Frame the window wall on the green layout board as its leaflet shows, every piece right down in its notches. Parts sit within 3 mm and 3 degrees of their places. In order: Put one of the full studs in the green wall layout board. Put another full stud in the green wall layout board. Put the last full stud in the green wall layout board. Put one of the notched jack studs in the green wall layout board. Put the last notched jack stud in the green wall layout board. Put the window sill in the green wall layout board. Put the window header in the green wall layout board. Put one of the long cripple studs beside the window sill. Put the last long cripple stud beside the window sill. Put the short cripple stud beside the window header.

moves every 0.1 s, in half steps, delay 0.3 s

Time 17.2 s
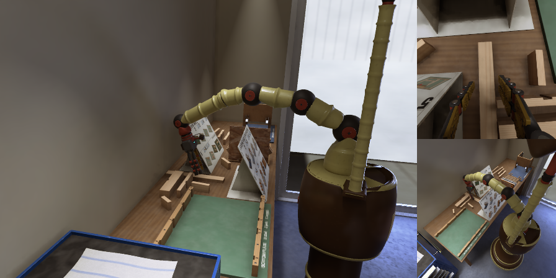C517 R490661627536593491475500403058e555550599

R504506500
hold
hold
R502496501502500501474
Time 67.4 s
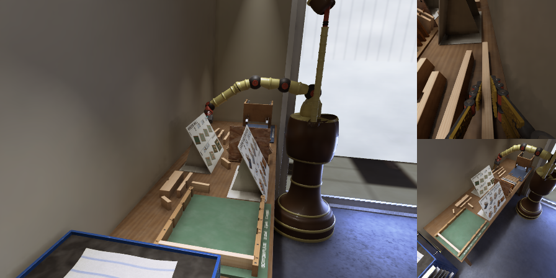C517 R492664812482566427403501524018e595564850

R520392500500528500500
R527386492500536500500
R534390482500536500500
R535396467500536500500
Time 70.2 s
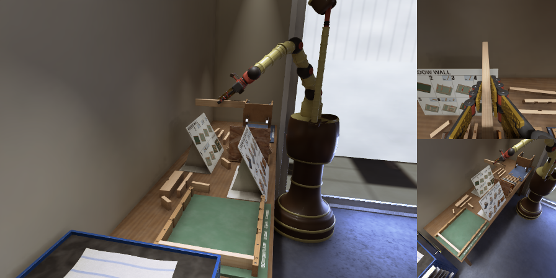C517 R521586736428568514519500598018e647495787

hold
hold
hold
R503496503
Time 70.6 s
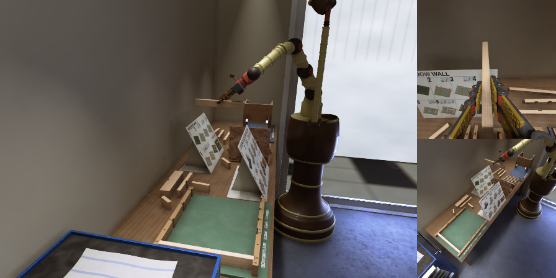C517 R521586736428567515521500598018e647496786

hold
hold
R502496501
hold
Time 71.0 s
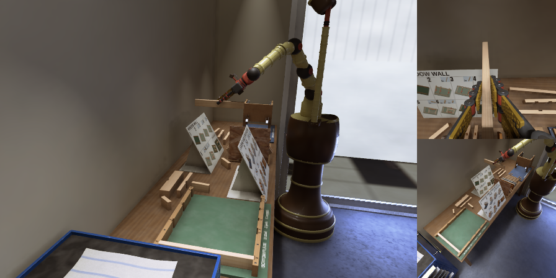C517 R521586736428567515521500598018e647496786

hold
hold
B499501500
B498503500
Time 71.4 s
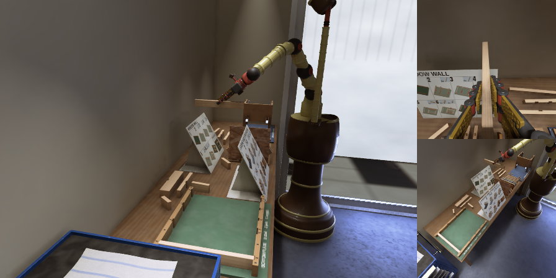C517 R520586736428567515521500598018e646496786

R504496500 B497505500
B496507500
B495509500
B494511500
B493512500
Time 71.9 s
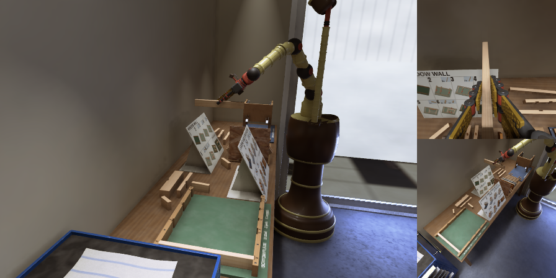C517 R520586735428567515521500598018e646496785

B492514500
B491516500
B490518500
B489519500
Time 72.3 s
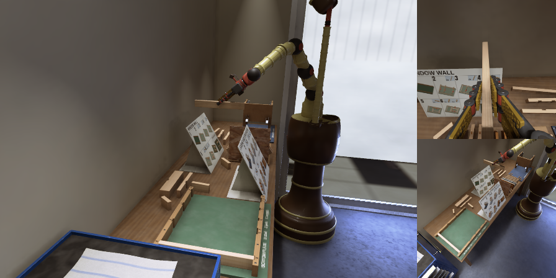C517 R520586729428567515521500598018e647496778

B488520500
B487522500
B486524500
B485526500
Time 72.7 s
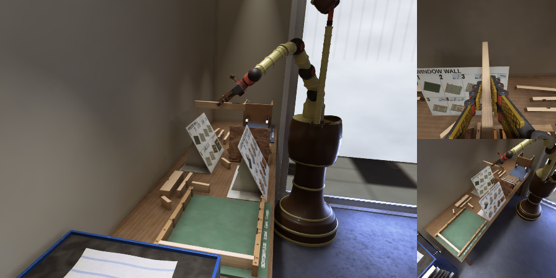C517 R521586721428567515521500598018e647496769

B484527500
B484528500
B483529500
B482531500
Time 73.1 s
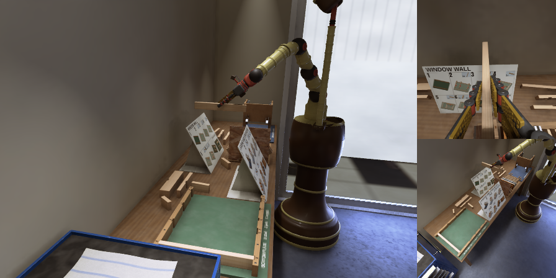C517 R521586711428567515521500598018e647496761

B481533500
B481534501
B480534501
B479535500
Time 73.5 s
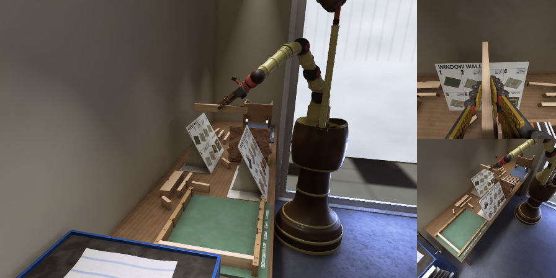C517 R522586698428567515521500598018e648496747

B479537500
B478538500
B478539500
B477539500
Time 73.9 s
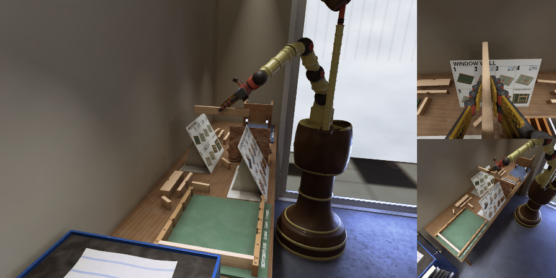C517 R522586681428567515521500598018e648496731

B477540500
B476541500
B476542500
B476542500
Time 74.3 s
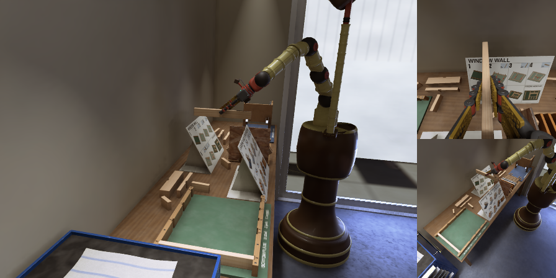C517 R523586663428567515520500598018e649496713

B476542500
B475542500
B475543500
B475544500
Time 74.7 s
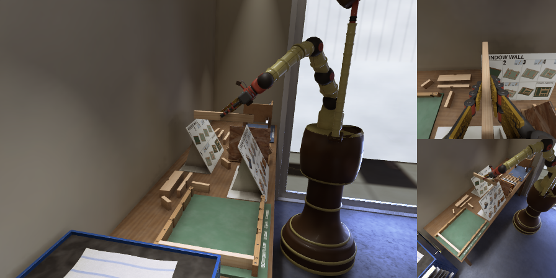C517 R523586644428567515521500598018e649496694

B475544500
B475543500
B475543500
B475543501
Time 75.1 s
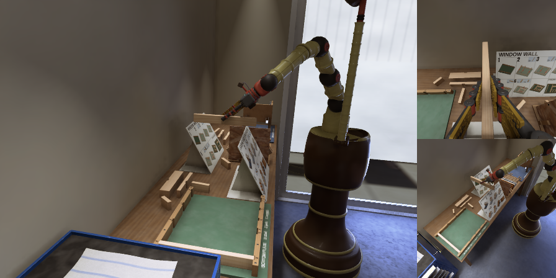C517 R524586624428567515521500598018e650496674

B475544500
B475543500
B475543500
B475542500
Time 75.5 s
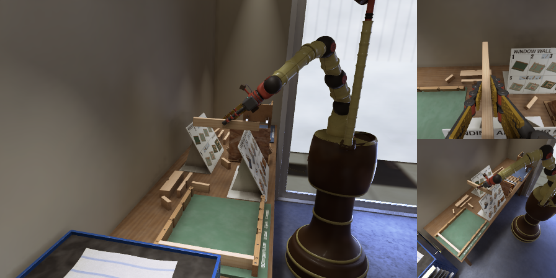C517 R525586603428567515520500598018e651496654

B475542500
B476542500
B477541500
B477540500
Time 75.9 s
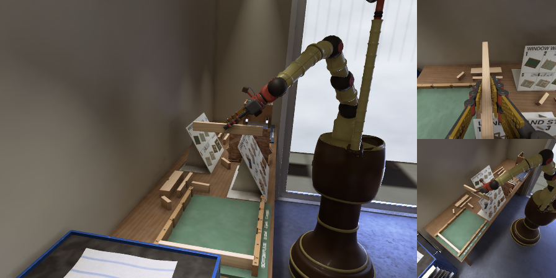C517 R525586583428567515521500598018e651496633

B477539500
B477539500
B478538501
B479537501
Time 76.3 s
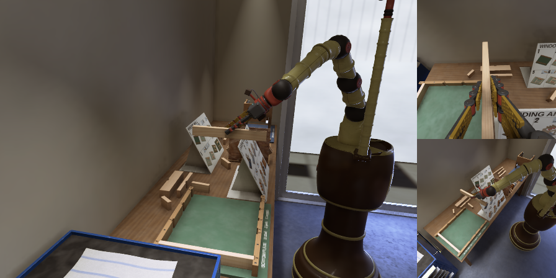C517 R526586564428567515521500598018e652496614

B480536500
B480535500
B480534500
B481532500
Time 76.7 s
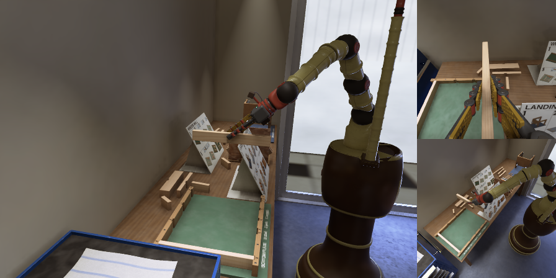C517 R527586546428567515520500598018e653496596

B482531500
B483530500
B483529500
B484527500
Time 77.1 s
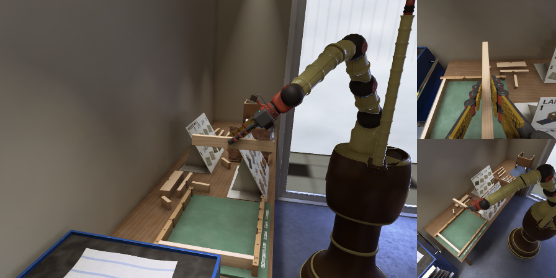C517 R527586530428567515520500598018e653496580

B485525500
B486524500
B487523500
B488521500
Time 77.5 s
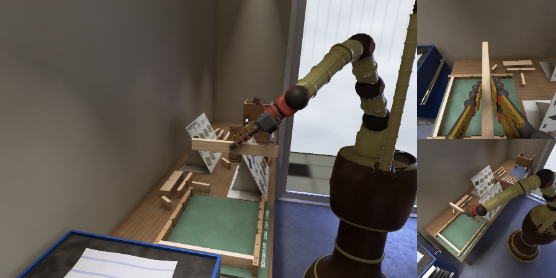C517 R528586516428567515520500598018e654496567

B489519500
B490518500
B491516500
B492514500
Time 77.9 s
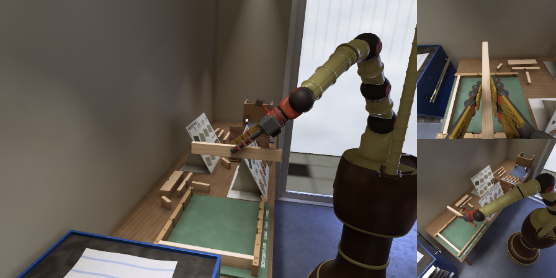C517 R528586505428567515520500598018e654496556

B493513500
B494511500
B495509500
B496507500
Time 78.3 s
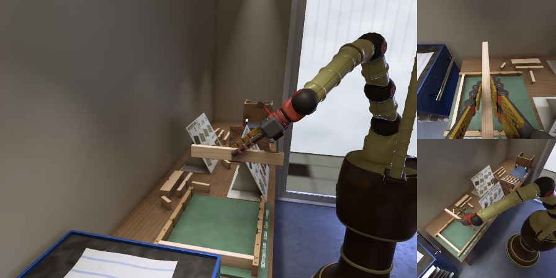C517 R528586498428567515520500598018e654496548

B497506500
B497504500
hold
hold
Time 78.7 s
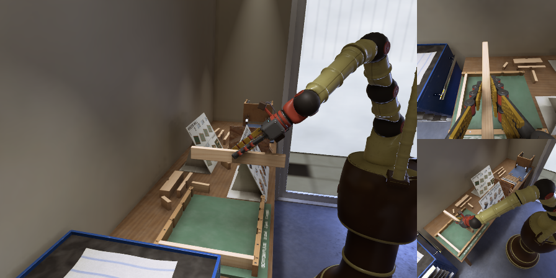C517 R529586493428567515520500598018e654496543

hold
hold
hold
hold
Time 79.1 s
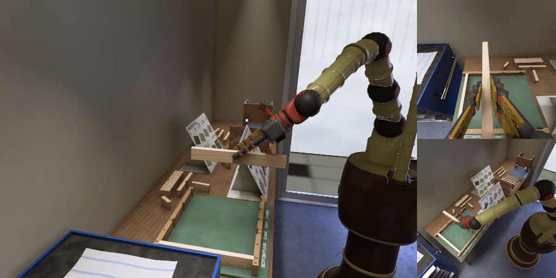C517 R529586492428567515520500598018e655496543

hold
hold
R485520505
R466548508
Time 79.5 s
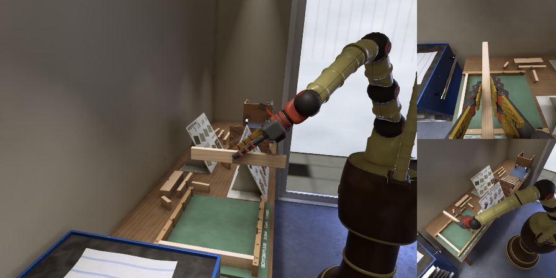C517 R529586492428567515520500598018e655496542

R453578509
R452586506
R458592506
R466592508
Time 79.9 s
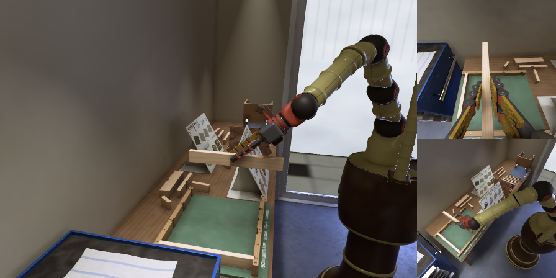C517 R524593493428568515521500598018e648502540

R474594506
R476596505
R481600503
R488602504
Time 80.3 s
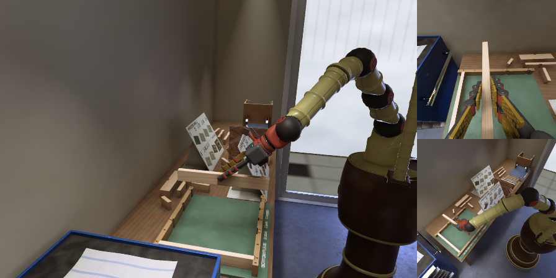C517 R516610494428568516521499598018e641511537

R493594501
R497586501
R499564502
R503542503
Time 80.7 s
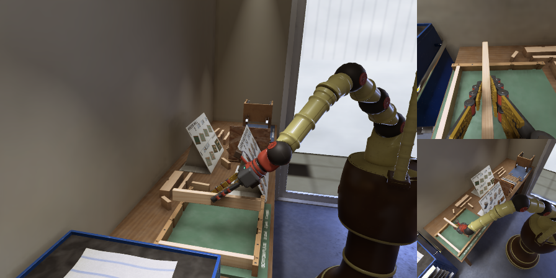C517 R511631494428567516521499598018e633524534

R504516502
hold
hold
hold
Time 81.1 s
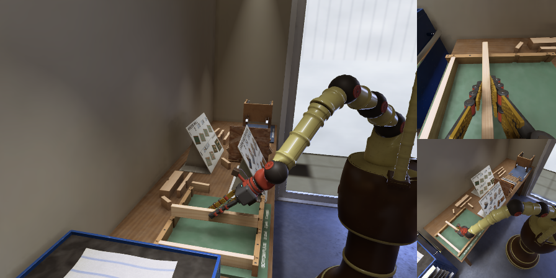C517 R510647494427567516521500598018e628534531

hold
hold
hold
hold
R506492500
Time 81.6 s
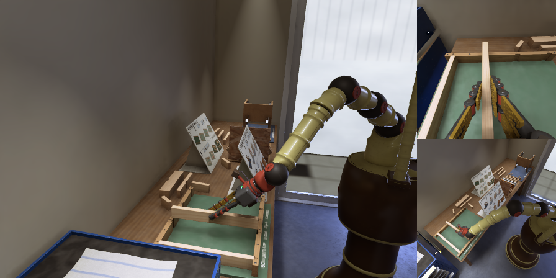C517 R510647494427567515521500598018e628535531

hold
R504494502
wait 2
R504498502498500499500
R504502500
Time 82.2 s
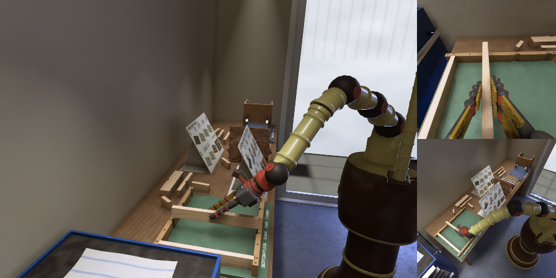C517 R510647494427567515521500598018e629534531

R504506500498500499500
R504508500498500499500
R504506502496502498500
R504506502
